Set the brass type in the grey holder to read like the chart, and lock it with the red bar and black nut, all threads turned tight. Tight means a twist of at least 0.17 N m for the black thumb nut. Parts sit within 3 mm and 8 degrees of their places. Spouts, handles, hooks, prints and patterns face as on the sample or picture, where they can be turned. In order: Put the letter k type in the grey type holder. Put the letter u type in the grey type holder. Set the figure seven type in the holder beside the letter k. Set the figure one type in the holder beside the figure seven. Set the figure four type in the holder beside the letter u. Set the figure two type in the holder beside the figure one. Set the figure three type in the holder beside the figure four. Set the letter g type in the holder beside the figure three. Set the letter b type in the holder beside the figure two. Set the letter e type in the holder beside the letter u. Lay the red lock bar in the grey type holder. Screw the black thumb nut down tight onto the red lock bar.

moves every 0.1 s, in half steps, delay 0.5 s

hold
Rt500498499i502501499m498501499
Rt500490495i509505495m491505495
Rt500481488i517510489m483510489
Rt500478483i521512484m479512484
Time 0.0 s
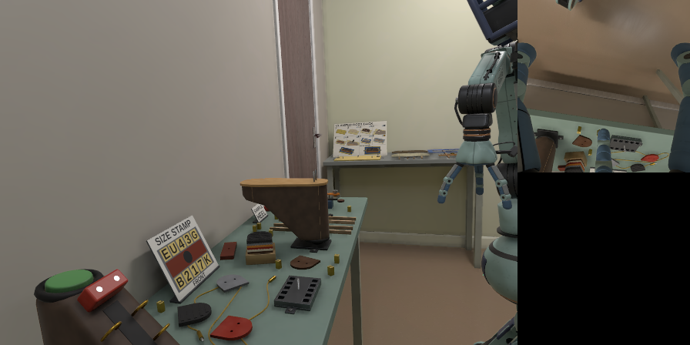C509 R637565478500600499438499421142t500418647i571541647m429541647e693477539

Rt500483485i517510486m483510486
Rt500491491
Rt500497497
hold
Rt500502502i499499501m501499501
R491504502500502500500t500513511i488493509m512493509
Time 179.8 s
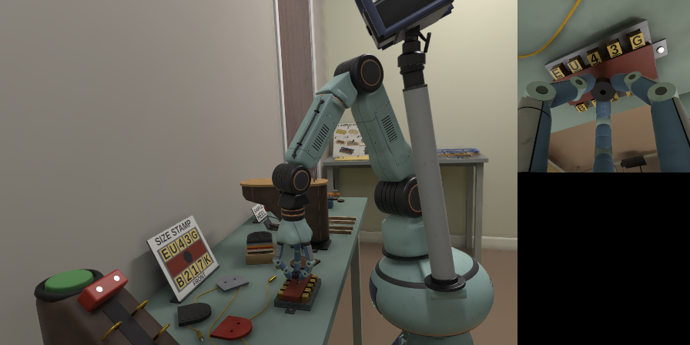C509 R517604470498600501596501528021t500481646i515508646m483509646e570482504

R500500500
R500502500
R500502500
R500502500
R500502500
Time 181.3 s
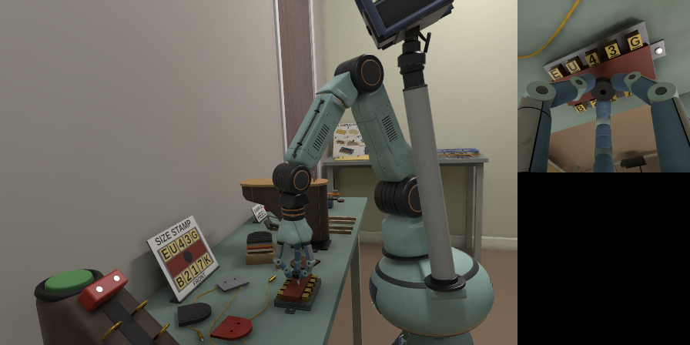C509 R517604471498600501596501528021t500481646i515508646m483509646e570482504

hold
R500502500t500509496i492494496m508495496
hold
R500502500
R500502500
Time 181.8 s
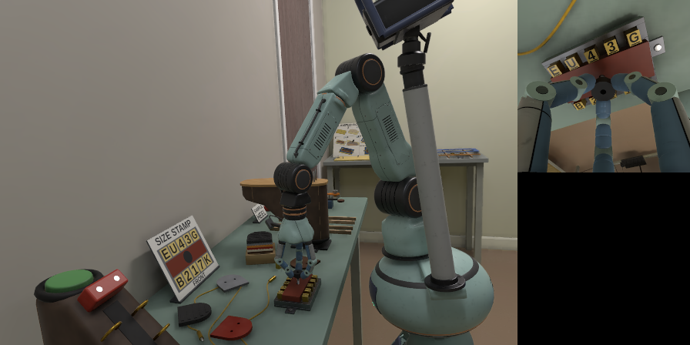C509 R518604470498600501596501528021t500481646i515509647m483509646e571481504

R500502500
R500502500
R500504500
hold
R501502502
R501502502
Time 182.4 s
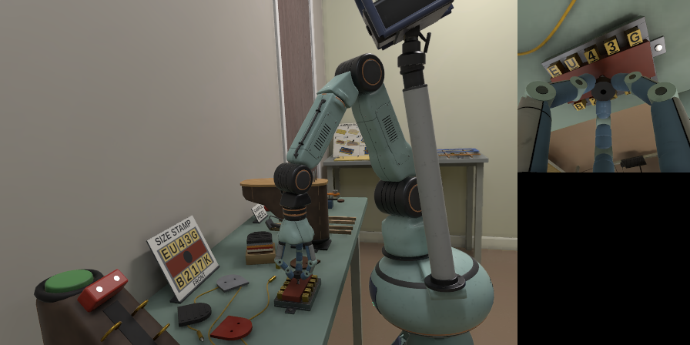C509 R518604470498600501596501528021t500481646i516509647m483509646e571481504

hold
R500504500
hold
R500504500
hold
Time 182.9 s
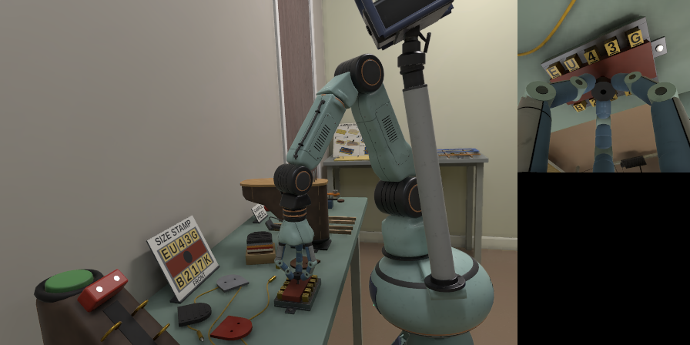C509 R518605470498600501596501528021t500481646i516509647m483509646e570482504

R501502502
R500502500
R500504500
Ri490493495m510494495
R500502500i492494496m509495496
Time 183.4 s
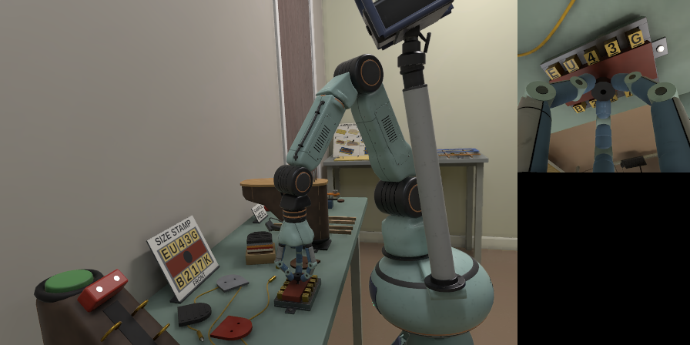C509 R518605470498600501596501528021t500481646i516509647m483509646e570482503

R500502500
R500504500
Rt500508496
R500502500
R501502502
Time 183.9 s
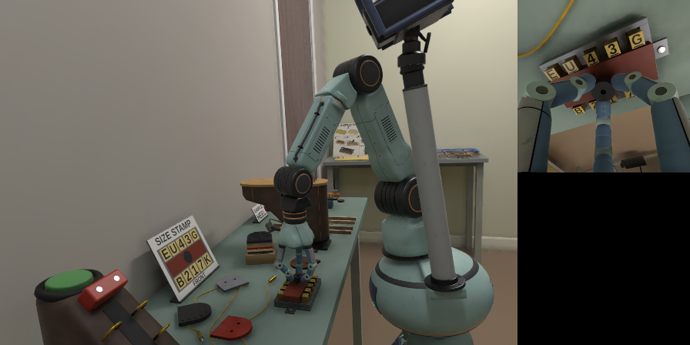C509 R517606470498600501596501528021t500481646i515509647m483509646e569482503

R501502502
R500504500
Rt500510496i490493495m510494495
R501502502t500511495i489493494m512493494
R500504500t500512495i488492493m513492493
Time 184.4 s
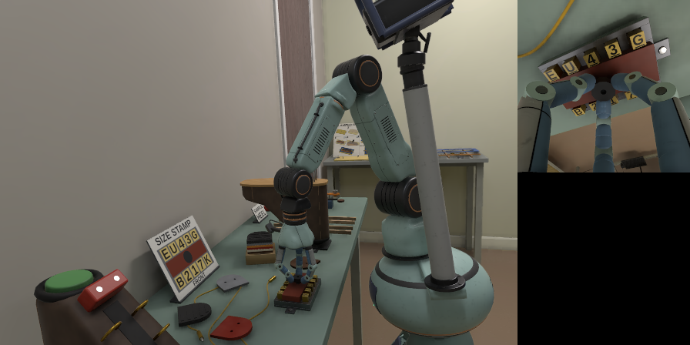C509 R517607470498600501596501528021t500481646i516509647m483510646e569482503

R500504500
R500504500m513493494
hold
R500502500
hold
R500500500
hold
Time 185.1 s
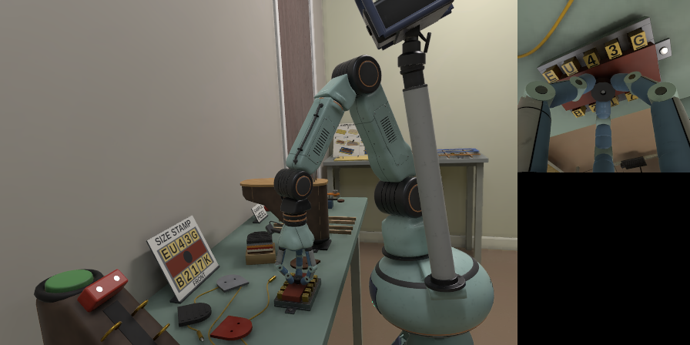C509 R517607470498600501596501528021t500481646i515508646m483509646e568482503

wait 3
R500502500t500508497i492495497m508495496
hold
Rt500509496i491495496m509494496
Rt500510496i489494495m511493495
Rt500511495i488493494m512493494
Ri487492493m513492493
Rt500511495
hold
hold
R500502500500528500500t500513494i485491492m515491492
R500502500500558500500t500516492i481489489m518489490
R500502500500584500500m519489489
R502502499500604500500t500516492
R502502499500610500500
R499502498502610499500
R499502498502612499500
R499502498501612502500
R499502498501614502500
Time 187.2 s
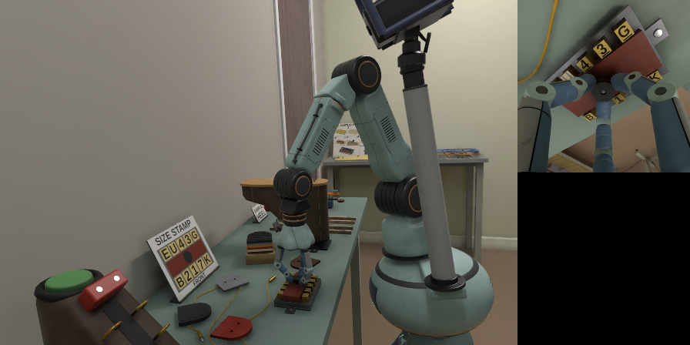C509 R517608470499600502599501490020t500482646i515509646m484509646e568483502

R499502498500614500500
R499502498500614500500
R499502498500612500500
R497502499500610500500
R497502499501612502500
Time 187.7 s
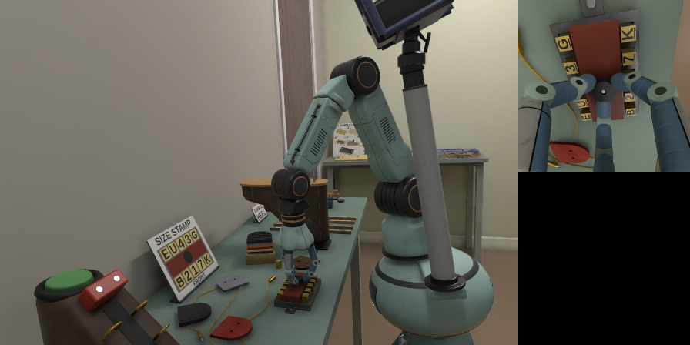C509 R518608470501600502541501409020t500482646i515508646m484509646e567483502

R497502499501612502500
R497502499500612500500
R497502499500612500500
R497502499500612500500
R498500501501612502500i480490489m518488490
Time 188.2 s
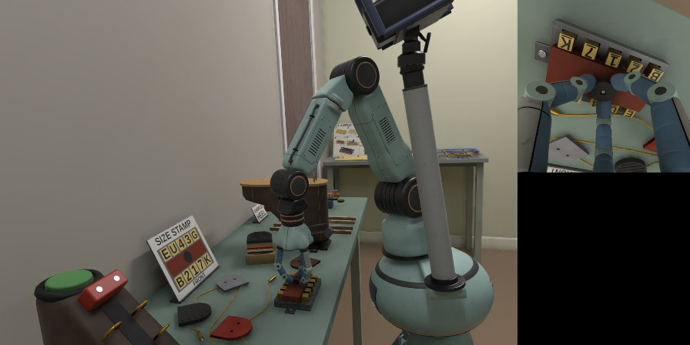C509 R517608470502600500441501419020t500482646i515508646m484509646e567483502

R498502501501612502500
R498502501500614500500
R498500501500614500500
R498502501500612500500
R501502502501610502500
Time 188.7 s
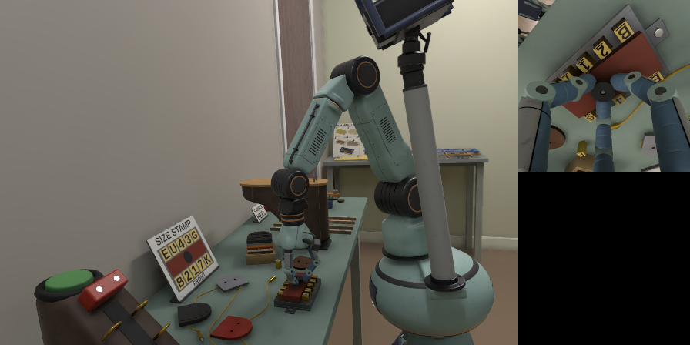C509 R517608470501600498401502512020t500482646i515508646m484509646e567483503

R501502502501612502500
R500502500500612500500
R500502500500614500500i482489489m520490489
R500502500502604499500
R500502500502566499500
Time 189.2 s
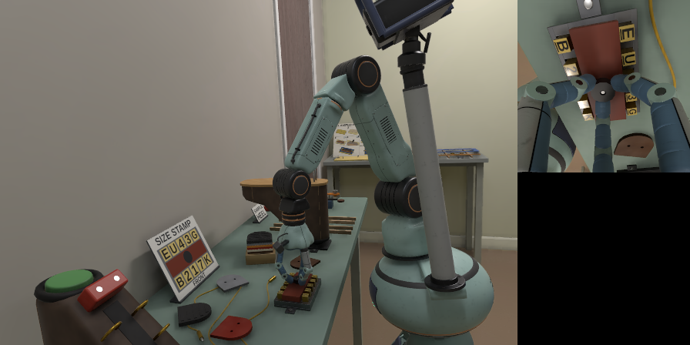C509 R517608470499600498461502592020t500482646i514509646m483509646e568482503

hold
R500500500500504500500
hold
R500502500t500512494i486491492m515491492
R500502500500496500500t500504498i495497498m505497498
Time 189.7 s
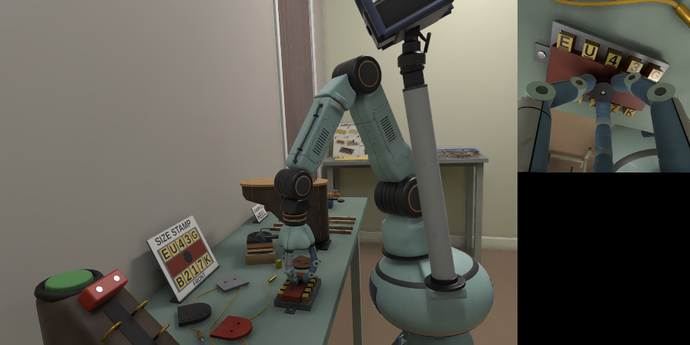C509 R517608470498600500559501581020t500482646i515509646m483509646e568482503

R500502500500492500500t500499500i501500500m499500500
R500502500500482500500t500497500i502502500m497502500
R500502500498464501500t500496500i504502500m496503500
R500500500498430501500
R500500500500400500500i503501500m499501500
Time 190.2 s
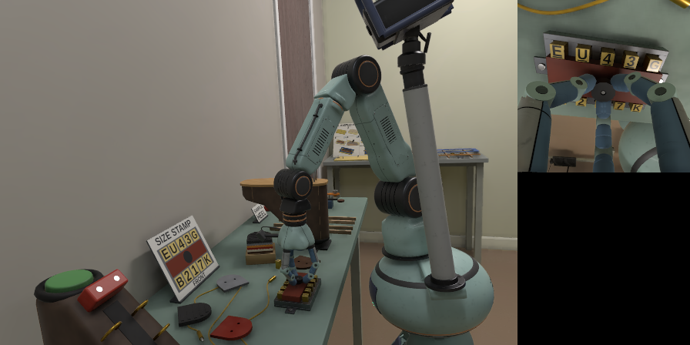C509 R517608470498600501567501574020t500482646i515509646m483509646e568482503

R500500500499386498500t500499500i503502500
R500500500499384498500t500499500i502501500
R498500501497384499500m500501500
R500500500498382501500
R500500500498382501500t500499500
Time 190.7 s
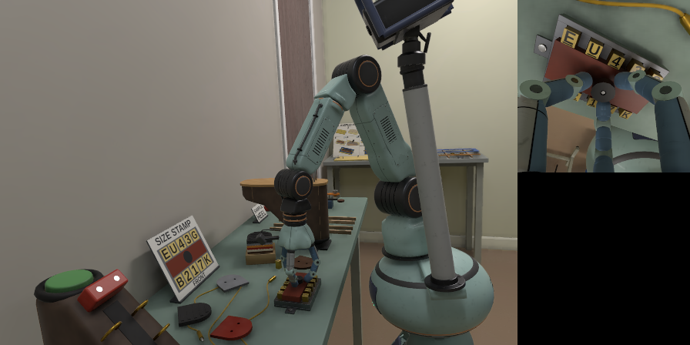C509 R517608470498600499532502595030t500477646i519511647m479512646e568482503

R500500500499382498500
R500500500499384498500
R500500500497384499500
R500500500498382501500
R500500500498380501500
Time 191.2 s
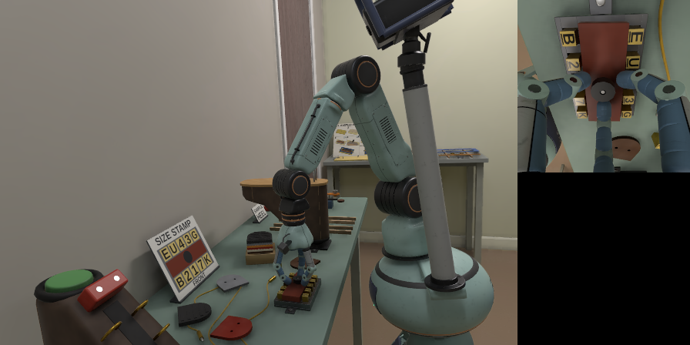C509 R517608470500600497430502572033t500476646i521512647m479513646e568483503

R499500498497384499500
R499500498497382499500
R500500500498384501500
R500500500498382501500
R500500500498384501500
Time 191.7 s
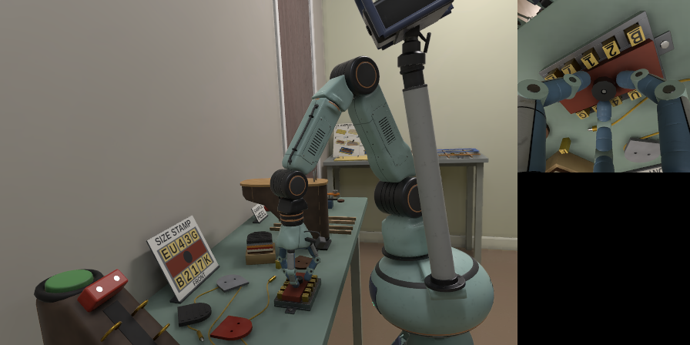C509 R517608470502600498404502471033t500475646i521512647m479513646e567483503

R500500500498384501500
R500500500498384501500
R500500500498382501500
R502500499498384501500
R502500499498384501500
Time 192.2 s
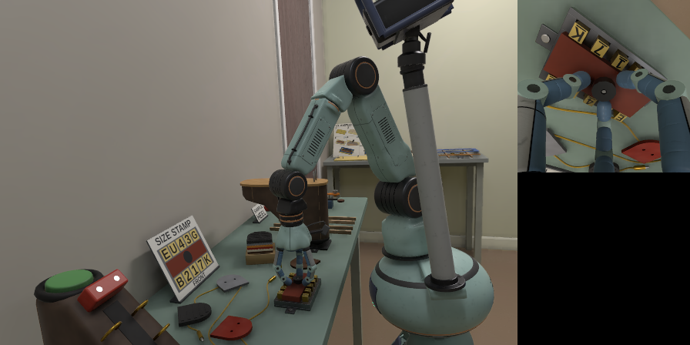C509 R517608470503600500483500401033t500475646i521512647m479513646e566483502

R500500500498384501500
R500500500498384501500
R500500500498384501500
R500500500498390501500
R500500500498432501500
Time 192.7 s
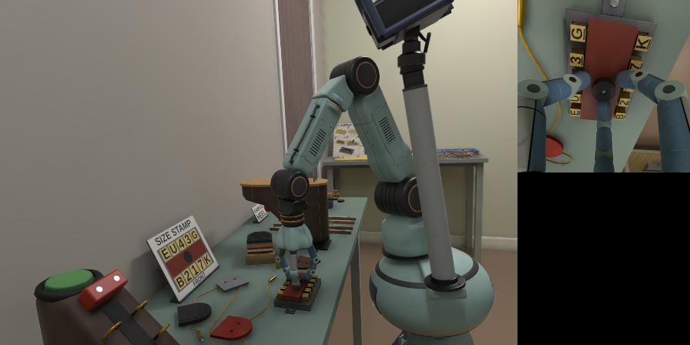C509 R517608470502600501580499440033t500475646i521512647m479513646e567483502

R500500500500476500500
hold
hold
R500500500499504498500t500504501i495497500m504497500
R500500500500508500500
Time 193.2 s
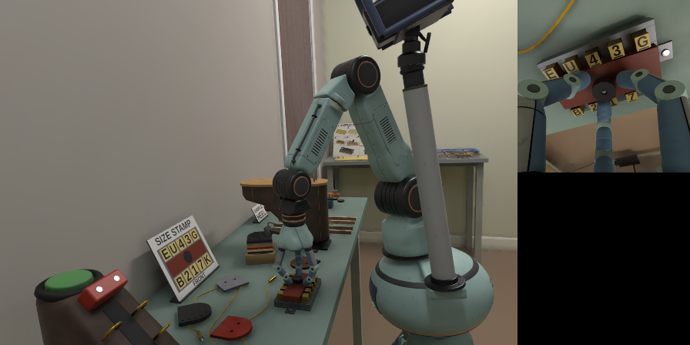C509 R517608470500600500593500538033t500475646i521512647m479513646e568483502

R500500500500518500500t500504500i495497500
R500500500500536500500t500506500i495497500m504498500
R500500500500570500500i499500499m504498500
R500500500500600500500t500501499i497499498m501499499
R500500500501614502500t500506496i489495494m508494495
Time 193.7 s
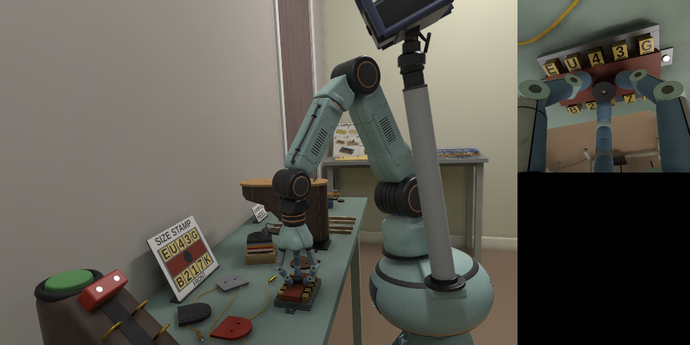C509 R517608470500600500591500541029t500477647i519511647m481512646e567483502

R500502500501618502500t500512493i481490490m515490491
R500500500500618500500t500516492i477488487m520488488
R500498500500618500500i478489488m519488489
R500500500500616500500
R500500500500618500500
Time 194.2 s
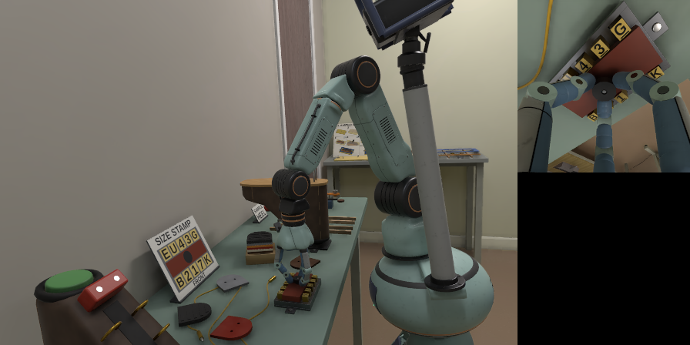C509 R517608470500600500598500481023t500481647i518509647m483511647e567483503

R500498500500618500500
R500498500502618499500
R500500500502618499500
R500500500501616502500
R500498500501618502500
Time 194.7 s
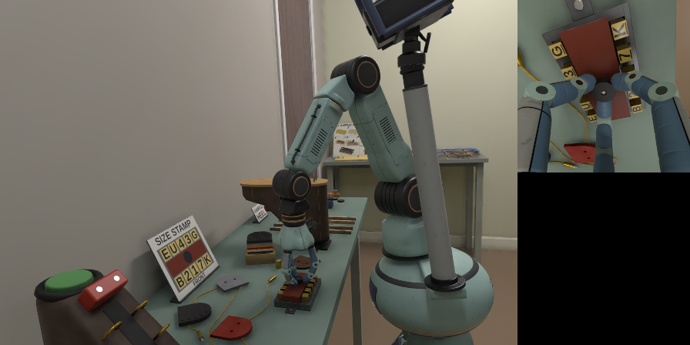C509 R517608470500600500527500404020t500482646i516508646m484509646e567483503

R500498500500618500500
R500500500500618500500
R500500500500618500500
R500498500500620500500
R500498500501620502500
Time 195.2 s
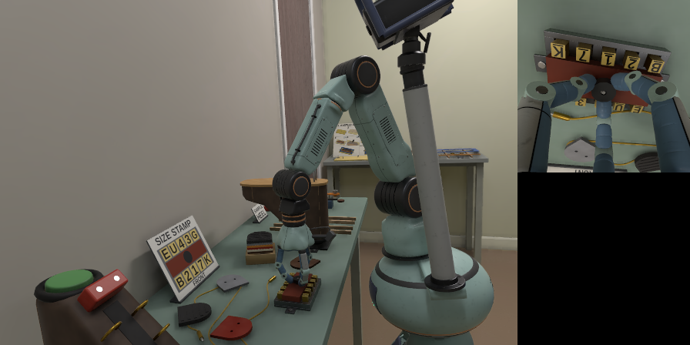C509 R517608470500600500426500433020t500482646i516508646m484509646e567483503

R500500500503616501500
R500500500500616500500
R500498500500618500500
R500498500500620500500
R500500500500618500500
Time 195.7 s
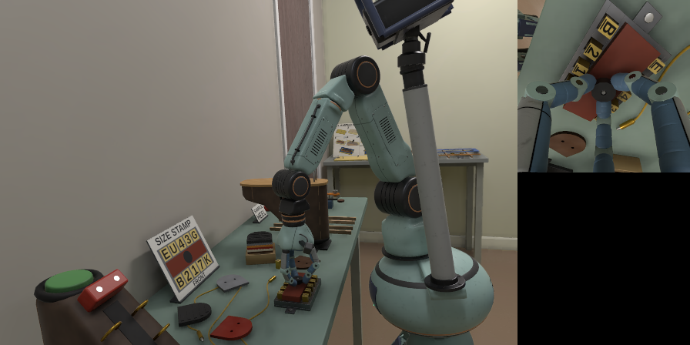C509 R517608470500600500407500537020t500482646i516508646m484509646e567483503

R500500500501618502500
R500498500503618501500
R500498500500610500500
R500500500500568500500
hold
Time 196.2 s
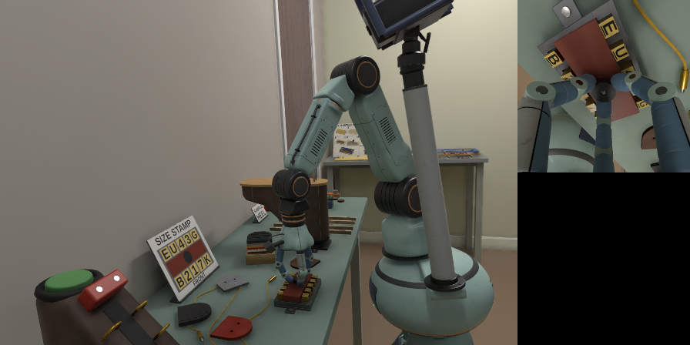C509 R517608470500600500492500600020t500482646i516508646m484509646e567483503

Rt500512494i482491490m517490490
R500498500500500500500t500510496i485493493m514492493
Rt500508497i489495495m511494495
R500500500500498500500t500503499i496498498m504498498
R500500500500494500500t500499500i501500500m499500500
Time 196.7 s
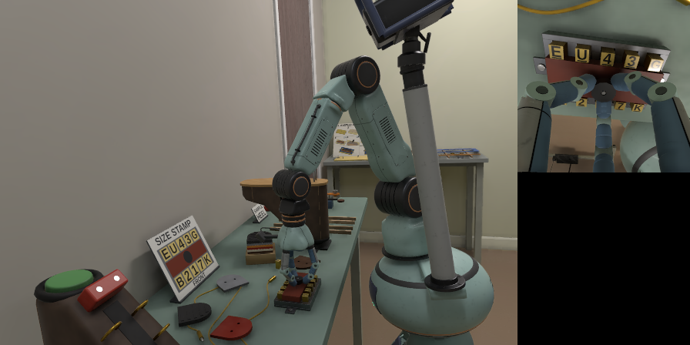C509 R517608470500600500570500572020t500482646i516508646m484509646e567483503

R500500500500482500500t500497500i502501500m498501500
R500500500500464500500t500496500i503502500m497502500
R500500500500430500500
R500500500499400498500i503502500
R500500500499384498500t500499500m499501500
R500500500500384500500t500499500m499501500
R502500499500384500500t500499500
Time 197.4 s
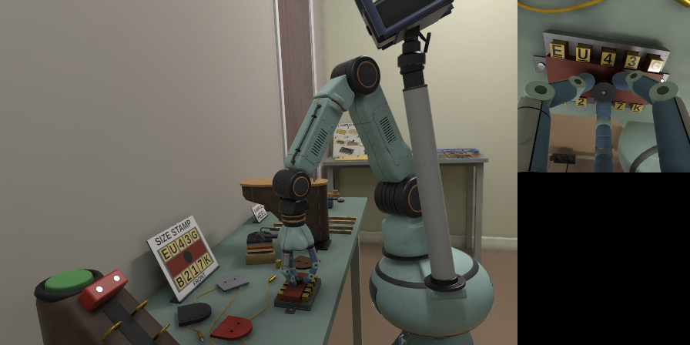C509 R517608470500600500565500576025t500480646i518510647m482510647e567483503

R502500499499382498500t500499500m499500500
R500500500499384498500t500499500
R498500501497382499500
R500500500497384499500
R500498500500382500500
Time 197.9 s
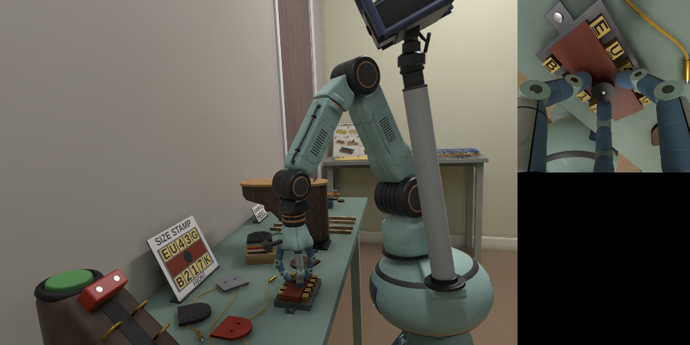C509 R517608470500600500482500598032t500476646i521512647m480512646e567483502

R500498500500384500500
R500500500500384500500
R500500500500382500500
R500500500499382498500
R500500500499384498500
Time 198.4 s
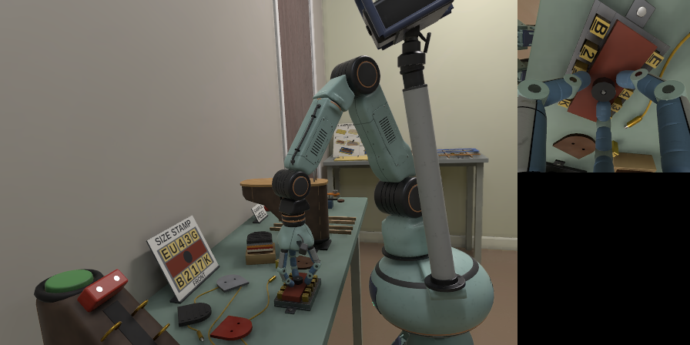C509 R517608470500600499404500528033t500475646i521512647m479512647e567483503

R500500500500384500500
R500500500500384500500
R500500500500382500500
R500500500500384500500
R500500500500382500500
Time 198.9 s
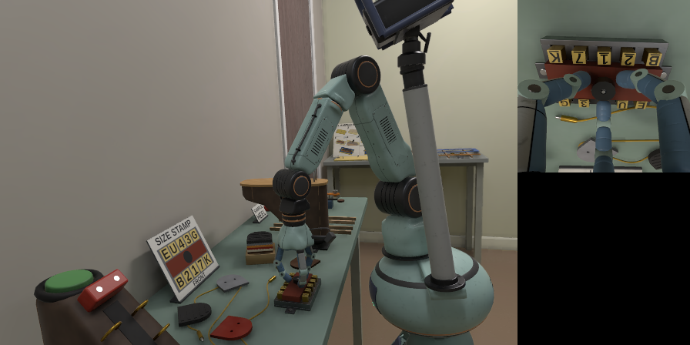C509 R517608470500600500432500427033t500475646i521512647m479512647e568483503

R500500500499380498500
R500500500499382498500
R500500500500382500500
R500498500500382500500
R500498500500382500500
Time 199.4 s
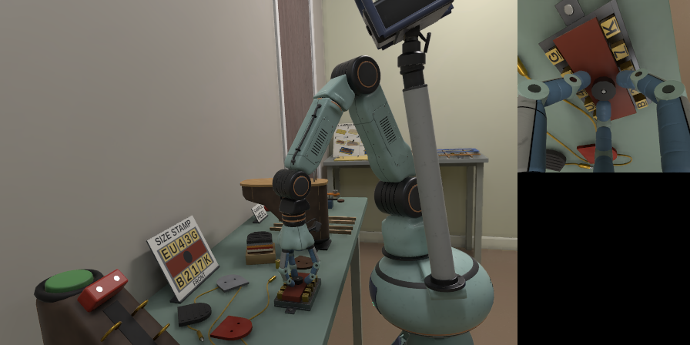C509 R517608470500600500533500406033t500475646i521512647m479512647e568483503

R500500500500392500500
R500500500500430500500
hold
R500500500
hold
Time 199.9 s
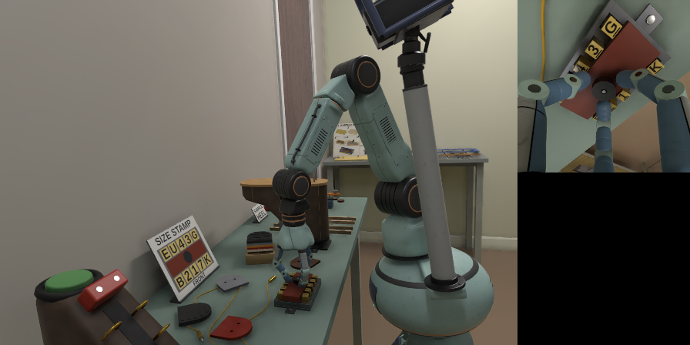C509 R517608470500600500599500489033t500475646i521512647m479512647e568483503

Rt500505500i495497500m504498500
R500500500500502500500
R500500500500506500500t500505500i495497500m504498500
R500500500500518500500t500505500i494497499m504497500
R500500500500536500500t500500501i499500499m504497500
R500500500500570500500t500503498i494497497m504498498
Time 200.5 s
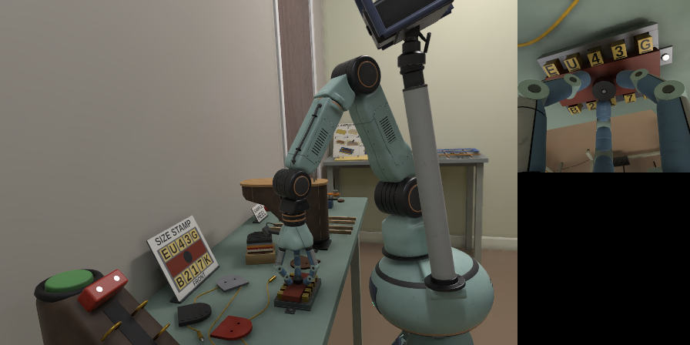C509 R517608470500600500592500540033t500475646i521512647m479512647e568483503

R500502500500602500500t500509495i486493493m511493493
R500502500500614500500t500515492i480489489m517490489
R500500500500616500500t500516492i478488487m519488488
R500500500501618502500
R500500500501618502500t500515493i479489488m518489489
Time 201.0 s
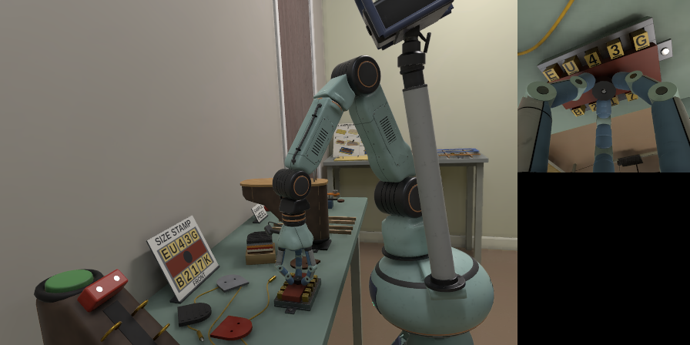C509 R517608470500600500597500526023t500480647i517509648m483510647e568483503

R500498500500618500500
R500498500500616500500
R500500500500618500500
R500500500500616500500
R500500500500618500500
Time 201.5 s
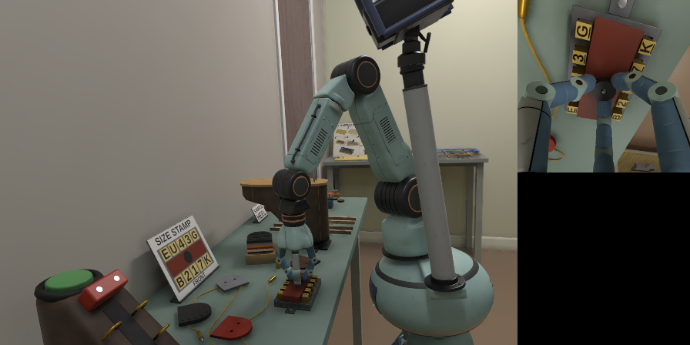C509 R517608470500600500572500431020t500482646i516508646m484509646e568483503

R500498500500616500500
R500498500500618500500
R500500500503618501500
R500500500503618501500
R500500500500616500500
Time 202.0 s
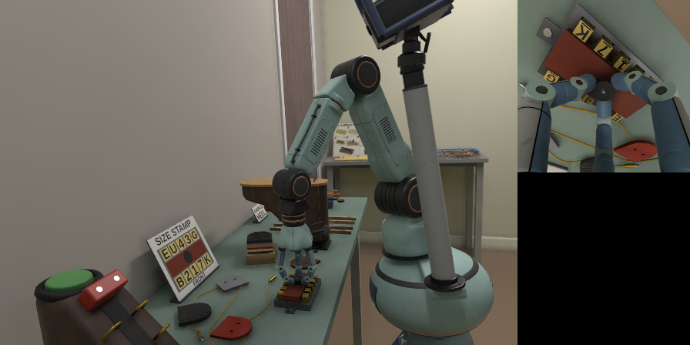C509 R517608470500600500470500405020t500482646i516508646m484509646e568483503

R500498500500616500500
R500498500500616500500
R500500500501618502500
R500500500501618502500t500513494i481492490m515489491
R500500500500618500500t500515493i479491489m517488490
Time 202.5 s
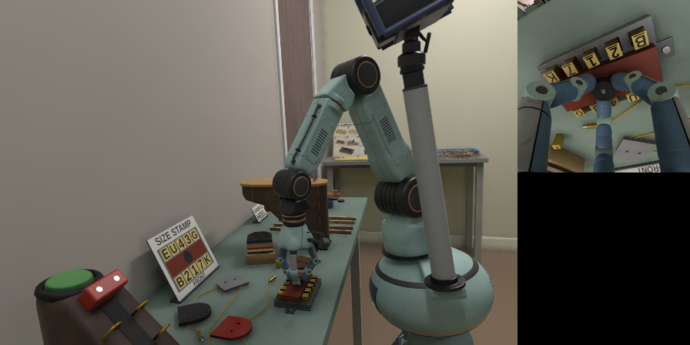C509 R517608470500600500401500483020t500482646i516508646m484509646e567483502

R500500500500618500500i478490488m518488489
R500500500502620499500t500510495i484494492m512491493
R500498500503620501500
R500500500501616502500t500511495i482495492m512488493
R500500500500610500500t500513494i479495490m513486491
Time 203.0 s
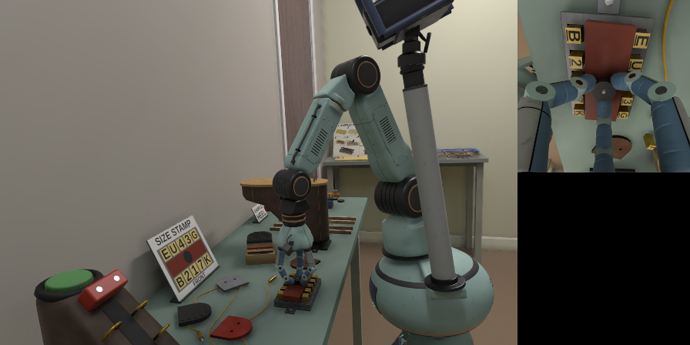C509 R517608470500600500440500580020t500482646i516508646m484510646e568483503

R500500500500572500500t500515493i476496488m513482490
Rt500515493i475500489m512479489
R502498499i475502489m512477489
R500500500i474503489m511476489
hold
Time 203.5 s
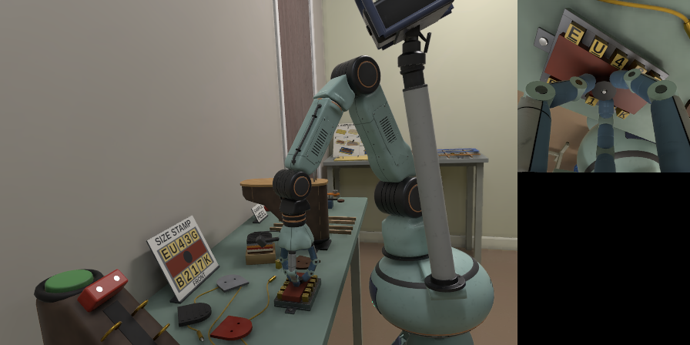C509 R517608470500600500544500590021t500482646i518505646m486513646e568483503

Ri473504488m511475488
Rt501515493i473505488
hold
Rt501514493i474503488m514480488
Rt500507497i488500495m508492495
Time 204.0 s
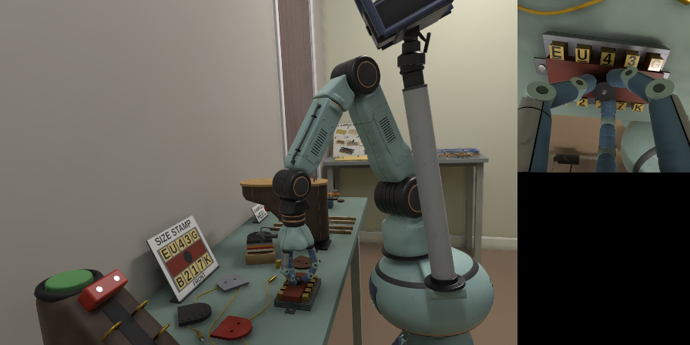C509 R517608470500600500569500572020t500482646i518502646m487514646e567483502

R502498499t500499500i500499500m501501500
Rt500497500i502501500m499501500
Rt500496500i503502500m496501500
R500488500t500488500i510510500m489504500
R500476500t500477500i522518499m479510500
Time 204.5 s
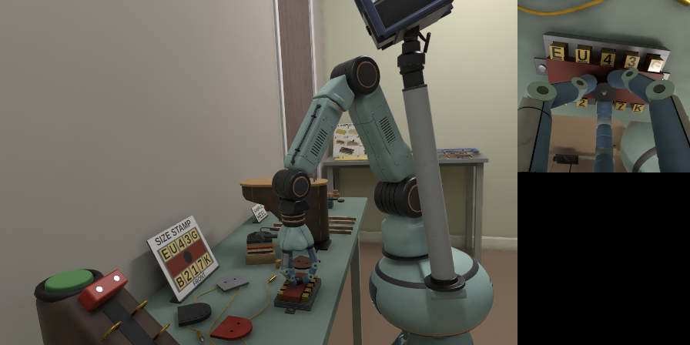C509 R517608470500600500569500572020t500483646i517504646m484510646e567483502

R498458501t500469501i527521500m472514500
R495440504i519515500m479511500
R492432507t500488500
R488428508
R488434508i501502500
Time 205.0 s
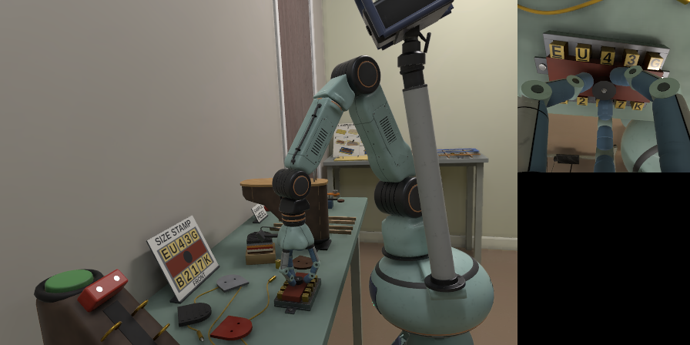C509 R517607470500600500569500572032t500476646i523506646m480513646e568482503

R490446507i500501500
R493466504
R496486501
hold
hold
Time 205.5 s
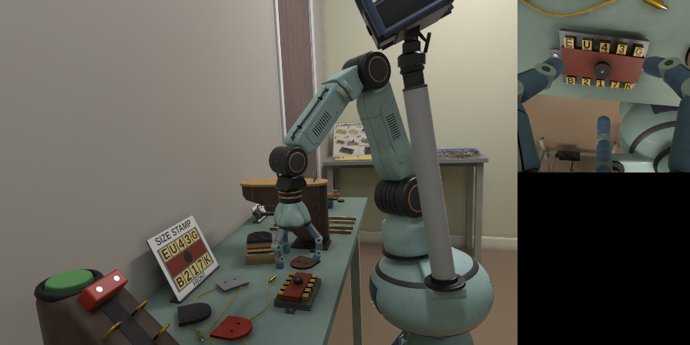C509 R516591471500600500569500572092t500446647i548526647m453527647e577479508

hold
hold
hold
hold
hold
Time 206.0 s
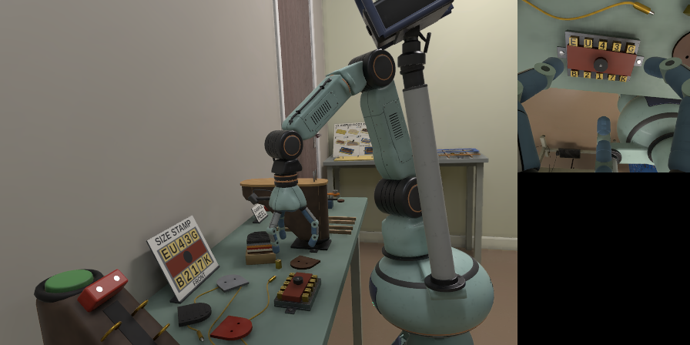C509 R514583472500600500569500572093t500445647i548527647m453527647e580478510

hold
hold
hold
hold
hold
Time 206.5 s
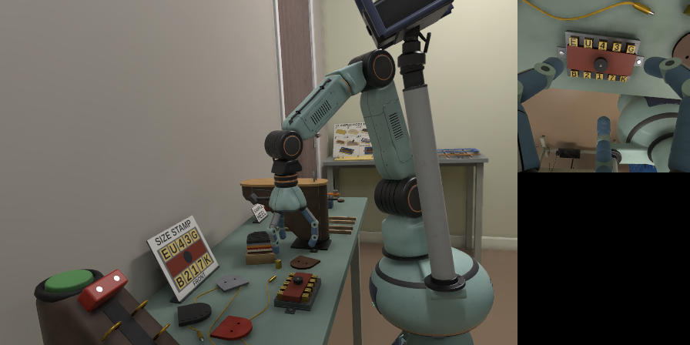C509 R514583472500600500569500572093t500445647i548527647m453527647e580478510

hold
hold
hold
hold
hold
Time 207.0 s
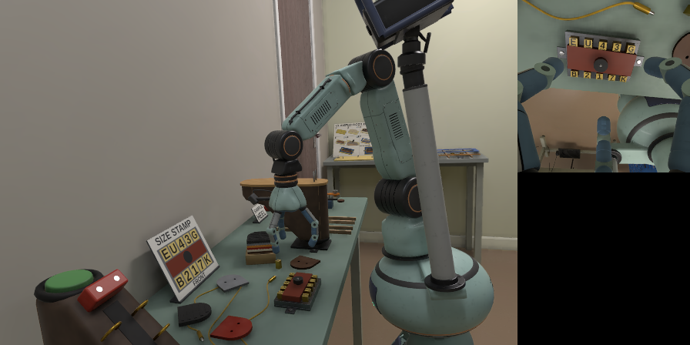C509 R514583472500600500569500572093t500445647i548527647m453527647e580478510

done
